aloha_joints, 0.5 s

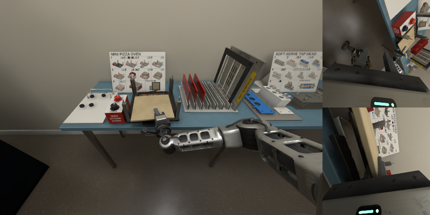R joints 55 25 -100 95 -39 -72 20, 545 -41 936, 99 13 -6, 6 0 100, 10. L joints 81 107 -64 112 -59 83 -138, 324 415 1134, 31 -40 -86, 48 -72 50, 43. Torso joints 466. Base. Head -8 42. Camera 124 -12 1345, 74 -10 -67, -14 -99 0
[1.415, 1.872, -1.124, 1.961, -1.038, 1.448, -2.401, 0.39, 0.957, 0.433, -1.749, 1.665, -0.676, -1.262, 0.342, 0.09, 0.466, 0.000, 0.000, 0.000, -0.140, 0.733]

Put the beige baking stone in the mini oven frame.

[1.416, 1.875, -1.124, 1.964, -1.037, 1.447, -2.402, 0.39, 0.920, 0.398, -1.754, 1.602, -0.747, -1.298, 0.382, 0.00, 0.466, 0.000, 0.000, 0.000, -0.138, 0.730]
